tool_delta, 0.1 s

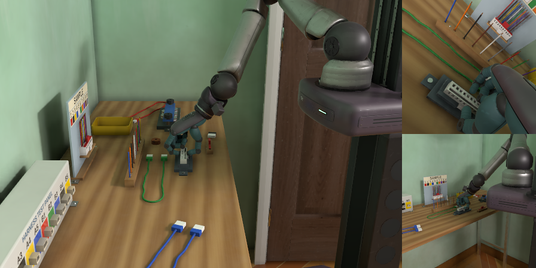R -46 525 1209, -1 100 0, -100 -1 -9, 13, tips 18 27 107, 17 67 108, 7 43 74, -10 42 64, -22 40 58. Base. Camera 548, 0 35 94, 100 -1 0

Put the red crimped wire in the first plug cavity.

R499501459t500500500i500500500m500500500r500499501l500500501 B500500500
